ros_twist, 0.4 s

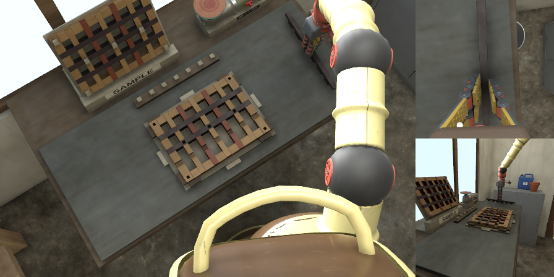R 725 -178 66, 0 0 -100, 32 -95 0, 15. Camera 73 235 1479, 28 -3 -96, -15 -99 -1

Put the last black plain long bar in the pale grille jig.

twist: {linear: {x: -0.118, y: 0.160, z: 0.091}, angular: {x: 0.00, y: 0.00, z: -0.70}}
gripper: {position: 0.000}
